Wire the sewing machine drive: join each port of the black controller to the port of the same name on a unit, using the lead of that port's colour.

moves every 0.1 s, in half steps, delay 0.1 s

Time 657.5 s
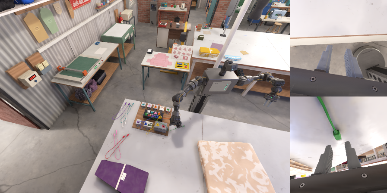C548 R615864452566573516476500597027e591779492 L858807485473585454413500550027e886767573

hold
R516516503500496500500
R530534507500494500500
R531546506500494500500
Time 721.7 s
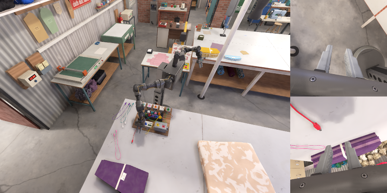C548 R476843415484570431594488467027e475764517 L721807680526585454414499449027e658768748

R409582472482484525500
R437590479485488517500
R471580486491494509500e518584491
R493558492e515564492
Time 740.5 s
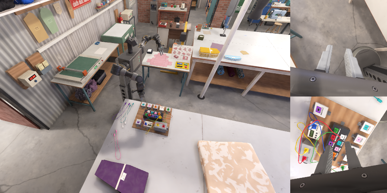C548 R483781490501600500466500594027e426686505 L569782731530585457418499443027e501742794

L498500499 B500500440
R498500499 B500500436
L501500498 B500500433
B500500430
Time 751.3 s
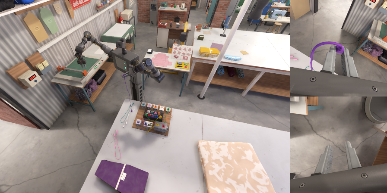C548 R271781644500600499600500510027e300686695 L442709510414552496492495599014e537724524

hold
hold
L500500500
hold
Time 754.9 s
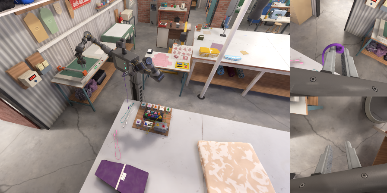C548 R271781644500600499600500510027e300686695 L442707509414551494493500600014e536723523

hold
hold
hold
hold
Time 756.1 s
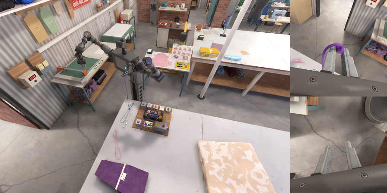C548 R271781644500600499600500510027e300686695 L442707509414551494493500600014e536723523

hold
hold
hold
hold
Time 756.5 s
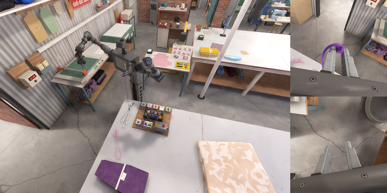C548 R271781644500600499600500510027e300686695 L442707509414551494493500600014e536723523

hold
hold
hold
hold
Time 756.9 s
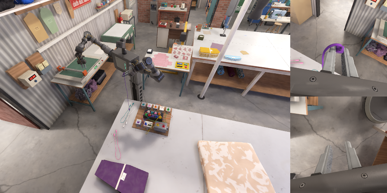C548 R271781644500600499600500510027e300686695 L442707509414551494493500600014e536723523

hold
hold
hold
hold
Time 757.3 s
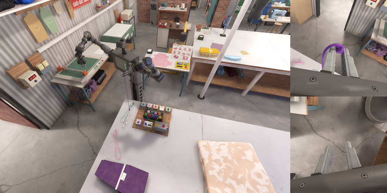C548 R271781644500600499600500510027e300686695 L442707509414551494493500600014e536723523

hold
hold
hold
hold
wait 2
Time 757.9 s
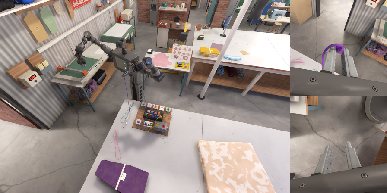C548 R271781644500600499600500510027e300686695 L442707509414551494493500600014e536723523

hold
hold
L496502476500498500500e501494503
L492504447503494499500e496482503
L490504409505490498500e489472499
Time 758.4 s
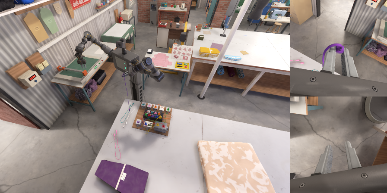C548 R271781644500600499600500510027e300686695 L442707507414551494492500600014e536722523

L491506383505486498500e484466497
L492508363507484499500e475460492
L492510354507480499500e464456487
L492510350507480499500e450452483
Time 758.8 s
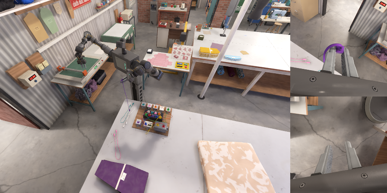C548 R271781644500600499600500510027e300686695 L440709484415552489484495599014e532716522

L492510350507480499500e435450478
L491508352507480499500
L490510353507480499500
L491520361507480499500
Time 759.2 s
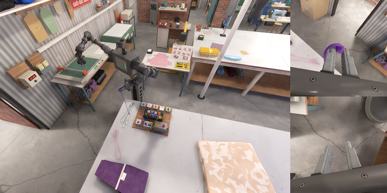C548 R271781644500600499600500510027e300686695 L439710455418554482472489595014e520706518

L493530370507480499500e374460471
L501560394505480498500
L512596419506478496500
L530628455508476497500
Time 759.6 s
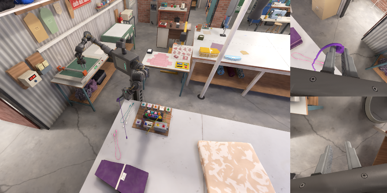C548 R270781644500600499600500510027e300686695 L438719431421556474460485590014e498699512

L550636488508478497500
L574624522506478496500
L588606548505478494500
L596590568505478494500
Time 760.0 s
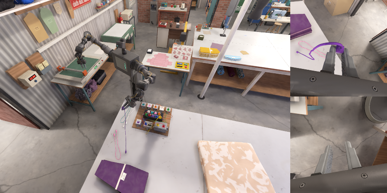C548 R271781643500600499600500510027e300686695 L448744430428560465446482582014e514717511

L595582574505480494500
L596582572506480492500
L596588568506480492500
L597594566504480491500
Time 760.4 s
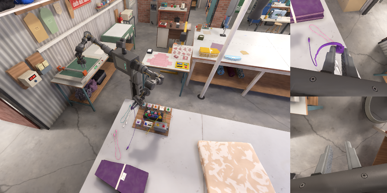C548 R271781644500600499600500510027e300686695 L467761444437565457433483573014e538733523

L594598562504480491500e570564577
L591598561505480489500e557566576
L586600561505478489500e551558575
L583606559505478489500e546552580
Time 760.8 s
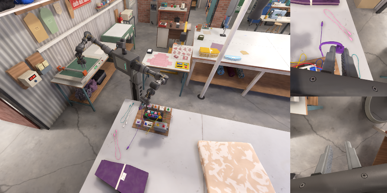C548 R271781644500600499600500510027e300686695 L486780456448569451423486562014e552746538

L581612558504478486500e540548579
L580610556504478486500e532554577
L581612554506478487500e528552577
L581614554505478489500e520548574
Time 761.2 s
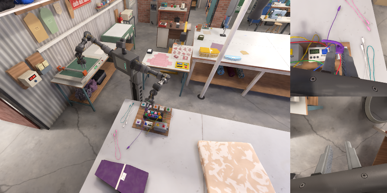C548 R271781644500600499600500510027e300686695 L502802467462575446413491549014e560756554

L579612553506478487500e518540573
L571612551504480486500e511538565
L564614546504480486500e507538556
L550612535504484491500e499544544
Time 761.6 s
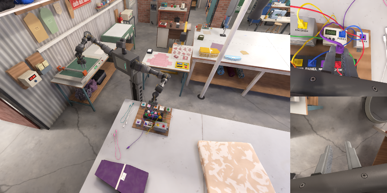C548 R271781644500600499600500510027e300686695 L517824477476579444407497536014e564765568

L534608523503490495500
L517588510502494496500
L506568505
L502540501
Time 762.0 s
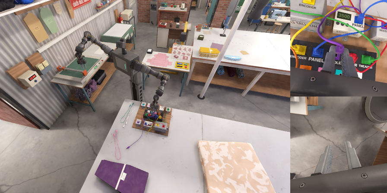C548 R271781644500600499600500510027e300686695 L523844481483581444404500529014e563773574

L500518500
hold
hold
hold
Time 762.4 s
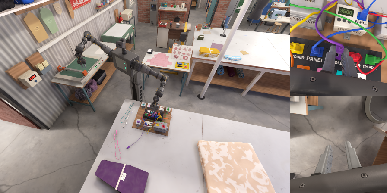C548 R271781644500600499600500510027e300686695 L523848481483581444404501529014e562775574

L502500501
L503504504
L502508505500498500500
L503510508500496500500
L503510508499496502500
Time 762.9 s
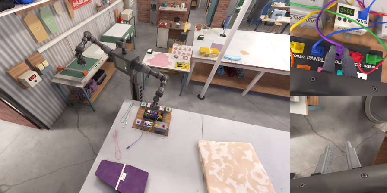C548 R271781644500600499600500510027e300686695 L523848482484581444404500529014e562776575

L504510506499496502500
L503510504
L502510501498498499500
L500510500
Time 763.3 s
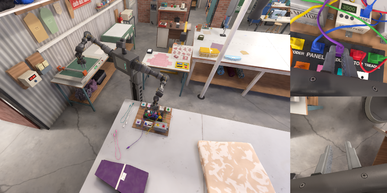C548 R271781644500600499600500510027e300686695 L524850483484581443404500526014e562777577

L499512502
L499512502
L500512500
L502512501
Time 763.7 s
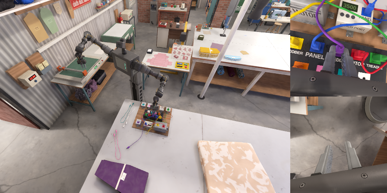C548 R271781644500600499600500510027e300686695 L524852483485580442403500526014e561779577

L502514501
L502518501
L502518501
L502520501
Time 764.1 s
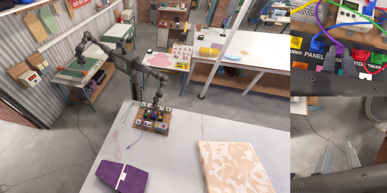C548 R271781644500600499600500510027e300686695 L524854483485580442403501526014e561780577

L502522501
L502526501
L502528501
L502526501
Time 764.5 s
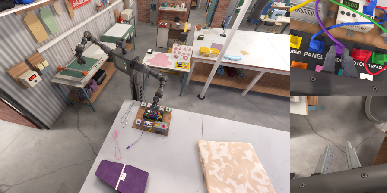C548 R270781645500600499600500510027e300686695 L523855483485580441403501526014e560781578

hold
L502522501e495510497
L502518501e496506498
L502514501e497504496
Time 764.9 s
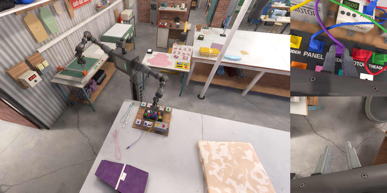C548 R270781645500600499600500510027e300686695 L523855483485579441403501526014e560781578

L502508501
L502504501
L502498501
L500496500
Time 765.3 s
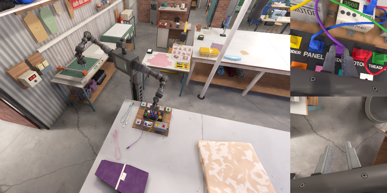C548 R271781644500600499600500510027e300686695 L523855483485580442403500526014e560781578

hold
hold
L502496501500500500513
L500498500
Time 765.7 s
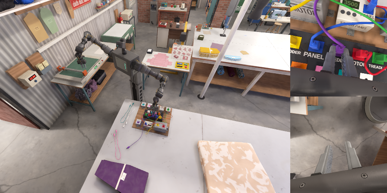C548 R271781644500600499600500510027e300686695 L523855483485581443403500526014e561780577

L501496503
L504482511
L506464520
L507434523
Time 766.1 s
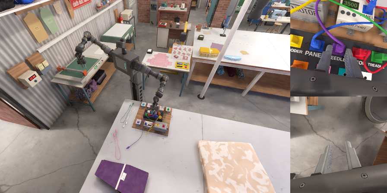C548 R271781644500600499600500510027e300686695 L524853484485581443403500526027e561779578

L505408522
L502386514e523440511
L501374507e521438503
L501368503e518436495
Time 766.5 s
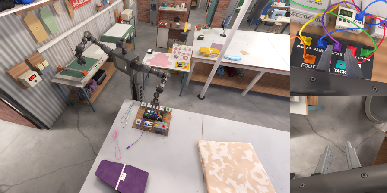C548 R271781644500600499600500510027e300686695 L525834488485581443403500526027e565770581

L501368503e516432490
L500368504e512434488
L500368504e508438484
L500366504e507424486
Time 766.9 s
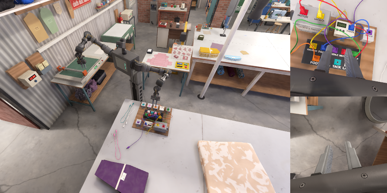C548 R271781644500600499600500510027e300686695 L525808489485581443403500526027e568757580

L501370503e508396493
L501380503e504384502
L499394502e499394506
L497420501e497422507
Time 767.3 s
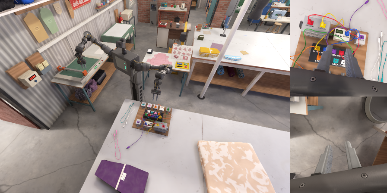C548 R271781644500600499600500510027e300686695 L526783490485581443403500526027e570739579

L497442501
L500470500
hold
hold
